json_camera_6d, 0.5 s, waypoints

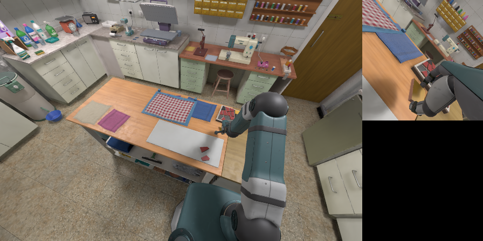R 315 70 979, 5 51 86, 18 -85 50, 24, tips 15 19 124, 15 71 125, 6 44 69. Base. Head 19 53. Camera 914, 0 -60 -80
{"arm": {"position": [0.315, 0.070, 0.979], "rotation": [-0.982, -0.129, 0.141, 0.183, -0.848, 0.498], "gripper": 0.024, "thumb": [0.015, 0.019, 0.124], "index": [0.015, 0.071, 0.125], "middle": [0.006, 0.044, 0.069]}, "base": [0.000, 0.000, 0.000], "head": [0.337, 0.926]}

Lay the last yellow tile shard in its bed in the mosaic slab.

{"arm": {"position": [0.379, -0.020, 1.058], "rotation": [-0.979, -0.087, 0.185, 0.161, -0.886, 0.434], "gripper": 0.009, "thumb": [0.015, 0.023, 0.124], "index": [0.016, 0.066, 0.125], "middle": [0.006, 0.044, 0.069]}, "base": [0.000, 0.000, 0.000], "head": [0.337, 0.926]}
